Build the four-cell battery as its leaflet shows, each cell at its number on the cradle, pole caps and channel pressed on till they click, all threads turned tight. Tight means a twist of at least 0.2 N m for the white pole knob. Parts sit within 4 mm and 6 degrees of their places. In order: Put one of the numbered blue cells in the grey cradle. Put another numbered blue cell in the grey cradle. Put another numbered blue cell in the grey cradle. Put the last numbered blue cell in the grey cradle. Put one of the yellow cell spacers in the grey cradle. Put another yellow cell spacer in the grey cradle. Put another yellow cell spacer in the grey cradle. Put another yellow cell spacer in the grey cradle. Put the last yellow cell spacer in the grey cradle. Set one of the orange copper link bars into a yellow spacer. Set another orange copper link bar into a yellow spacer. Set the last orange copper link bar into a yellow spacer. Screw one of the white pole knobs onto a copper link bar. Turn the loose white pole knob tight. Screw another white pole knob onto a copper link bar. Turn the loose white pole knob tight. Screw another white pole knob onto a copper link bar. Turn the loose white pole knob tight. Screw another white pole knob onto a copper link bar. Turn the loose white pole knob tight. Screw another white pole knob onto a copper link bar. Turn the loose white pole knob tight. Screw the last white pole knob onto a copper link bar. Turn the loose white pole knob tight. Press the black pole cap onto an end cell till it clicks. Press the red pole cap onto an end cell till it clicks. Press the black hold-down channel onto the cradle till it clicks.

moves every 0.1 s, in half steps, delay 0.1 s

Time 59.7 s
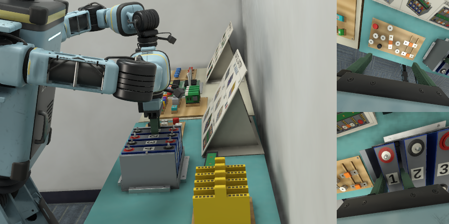C515 R482619636498600502489502401039e476556559 L481589703500600500500500400110e428533759

R498502499502500501507
hold
R500496500
R500474500
R501446498e508464498
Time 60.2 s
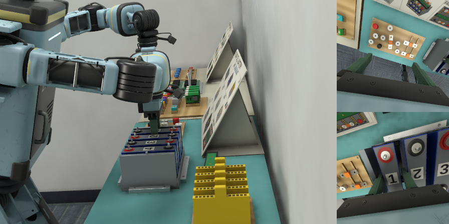C515 R482619636498600503489502401046e476556559 L481589703500600500500500400110e428533759

R502418492
R507406481
R518426448498500499500
R528454416498500499482
R534478399
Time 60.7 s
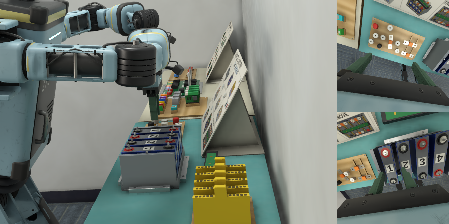C515 R484600631498600502489502401046e478546553 L481589703500600500500500400110e428533759

R536492395
R536498395
R536498395e474490413
R537496394e469488417
R536496395e466492422
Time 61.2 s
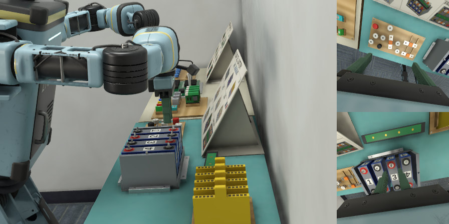C515 R494597603499600502489502401028e473544528 L481589703500600500500500400110e428533759

R536498395e464494429
R536498395
R536496395497500501500
R536496395
R536498395
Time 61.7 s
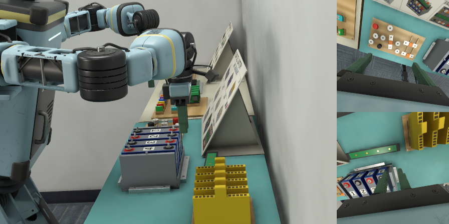C515 R504597574499600502489502401028e463542509 L481589703500600500500500400110e428533759

R536498395500498500500
R536496395e466490463
R536496395e471488471
R537496398e475492475
R535504402e481498481
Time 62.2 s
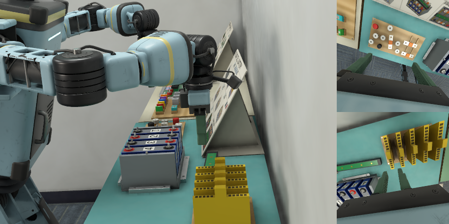C515 R514596546499600502490502401028e454540498 L481589703500600500500500400110e428533759

R528518423
R518528452
R508530479
R502522492
R501514498
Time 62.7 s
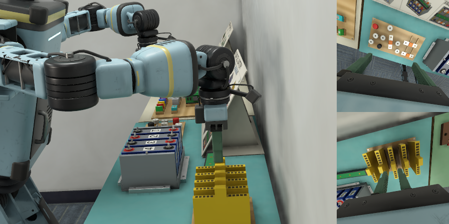C515 R520601528499600501490501401028e451542495 L481589703500600500500500400110e428533759

R500508500
hold
R499502502
hold
hold
hold
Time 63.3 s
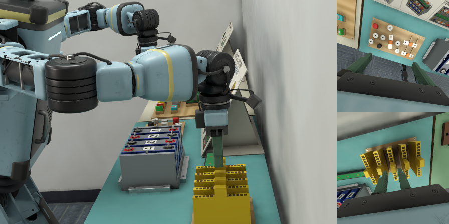C515 R520603528499600501490501401028e451543495 L481589703500600500500500400110e428533759

R501518498500502500500
R504534498501502498500
R503534499
R502522501
R500512500
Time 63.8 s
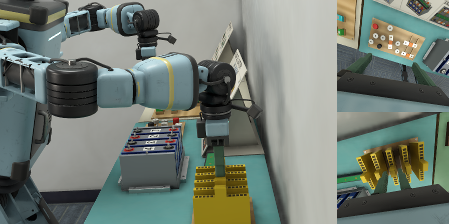C515 R521609528500600501489501401028e451545496 L481589703500600500500500400110e428533759

R500506500
R500502500
R500502500500500500481
hold
hold
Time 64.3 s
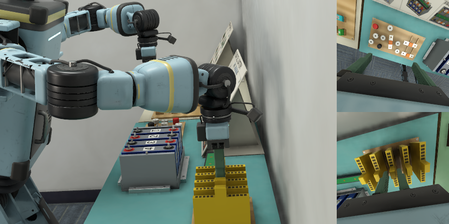C515 R521610528500600501489501401017e451546496 L481589703500600500500500400110e428533759

hold
R500496500
R500474500
R500446500
R499418502
R499398502e500456496
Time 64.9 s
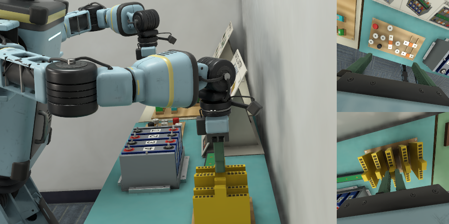C515 R521605528500600501489501401013e451544495 L481589703500600500500500400110e428533759

R497390501e503452499
R493394507e502458501
R477412530
R458440556499502502500
R447466575
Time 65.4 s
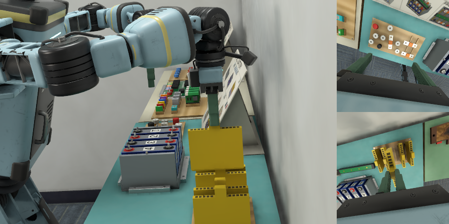C515 R518578531500600502489502401013e451533495 L481589703500600500500500400110e428533759

R439490587500500500500
R437500588
R437502588e512494512
R437506588
R436506589
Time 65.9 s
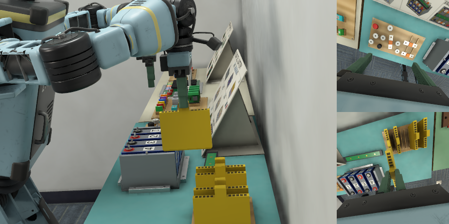C515 R502574553500600501489501401013e452532496 L481589703500600500500500400110e428533759

R437508591
R438510589
R438512589e537496544
R440512585e538494549
R452516567
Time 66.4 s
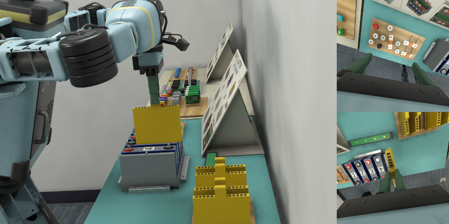C515 R485576577499600501489501401013e461532505 L481589703500600500500500400110e428533759

R467522546
R485520521
R496518507
R499512502
R499508502
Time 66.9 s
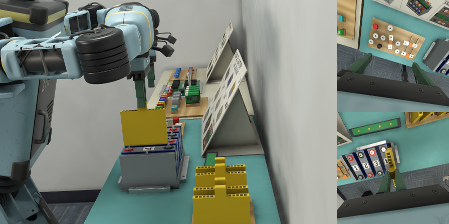C515 R477581588499600502488501401013e466533512 L481589703500600500500500400110e428533759

hold
R500502500
hold
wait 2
R503510499
R504520498
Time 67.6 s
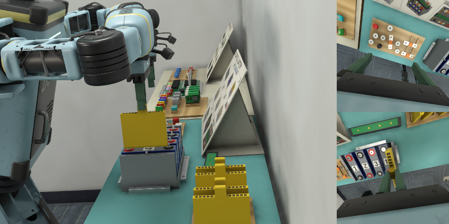C515 R477582588499600502489502401013e466534512 L481589703500600500500500400110e428533759

R503526499
R500528500
R500542500
R500556500
R500564500
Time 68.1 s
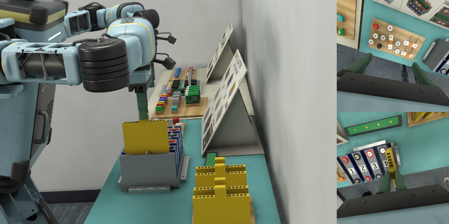C515 R478590588499600502489501401013e465538512 L481589703500600500500500400110e428533759

R500566500e497528501
R500562500
R502556501
R500544500
R500528500
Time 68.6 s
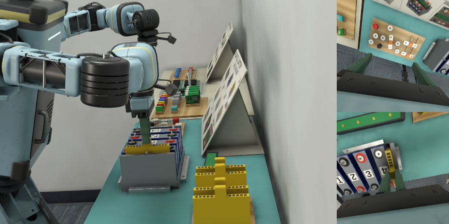C515 R478607588499600501489501401014e465547512 L481589703500600500500500400110e428533759

R500512500
R500504500
hold
hold
R500500500500500500511
R500498500
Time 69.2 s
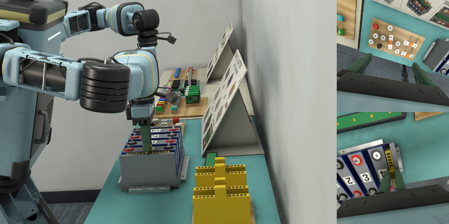C515 R478611588499600501489501401013e464549512 L481589703500600500500500400110e428533759

hold
R501494498
R503474495
R507454485
R521454454
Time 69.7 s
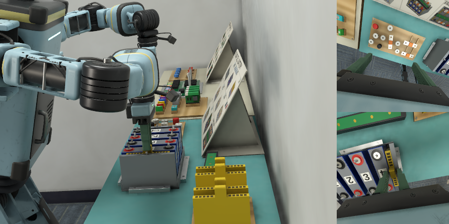C515 R478608588499600501489501401024e464548512 L481589703500600500500500400110e428533759

R537466424
R546482406
R548492403500498500504
R548498403e455486451
R549498401
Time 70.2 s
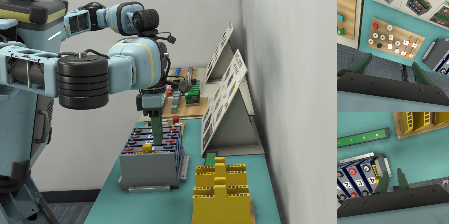C515 R488601568499600502489502401025e455543499 L481589703500600500500500400110e428533759

R549498401
R548496403
R548500403
R548498403
R548498403
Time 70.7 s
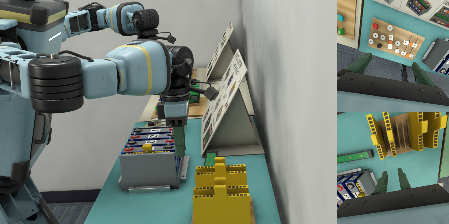C515 R501600542500600502489502401028e445541489 L481589703500600500500500400110e428533759

R551498402e491492495
R550498404e498492499
R547498409e503494502
R537504424500498500500
R529506445
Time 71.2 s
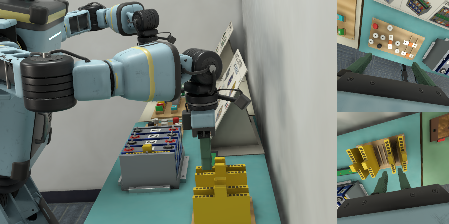C515 R514600515500600501489501401028e443540488 L481589703500600500500500400110e428533759

R517512468
R508516486
R502512497
R500508500
hold
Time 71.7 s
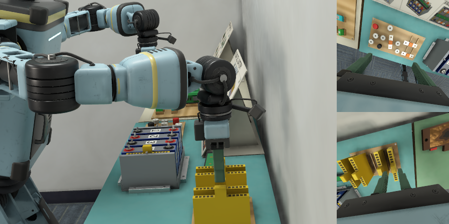C515 R518603507500600501490501400028e444541489 L481589703500600500500500400110e428533759

hold
hold
R500502500
hold
hold
hold
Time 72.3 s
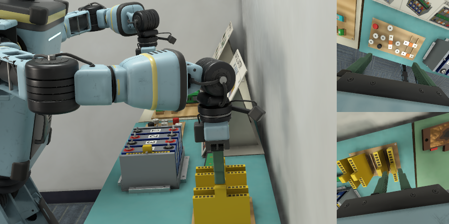C515 R518604507500600501490501400028e444541489 L481589703500600500500500400110e428533759

R500516500500502500500
R500530500500504500500
R501532498
R501520498
R500510500498500499500
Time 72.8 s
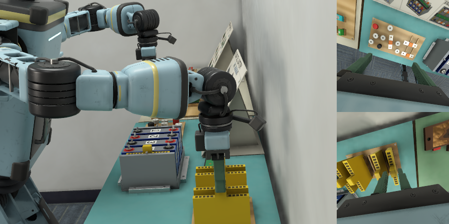C515 R519609507500600501488501401028e444543489 L481589703500600500500500400110e428533759

R500504500
R500502500
hold
R500502500500500500481
hold
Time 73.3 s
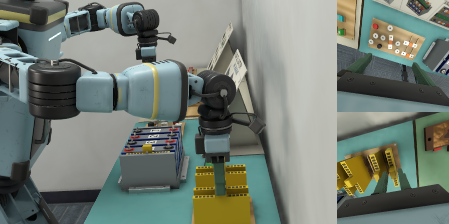C515 R518610507501600500488501401028e444544490 L481589703500600500500500400110e428533759

hold
hold
R500494500
R500472500500500500496
R500444500500500500504
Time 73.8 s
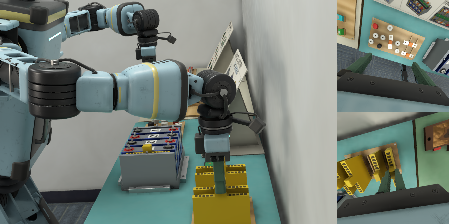C515 R518609507500600500488500401013e444544489 L481589703500600500500500400110e428533759

R498414499
R497396501e498460496
R498388503e500456500
R494394513e505462503
R483418543e499472502
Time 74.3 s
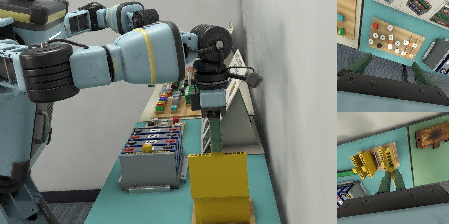C515 R518584507501600501488501401013e443535489 L481589703500600500500500400110e428533759

R468448574
R462474592
R457496600
R457502605
R458502603e519494514
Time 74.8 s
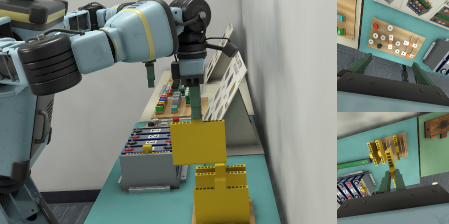C515 R509574529500600501489501401013e444531489 L481589703500600500500500400110e428533759

R457502605e525492520
R457502605e531494526
R458502603e537496532
R458504603e542496538
R459502604e545494544
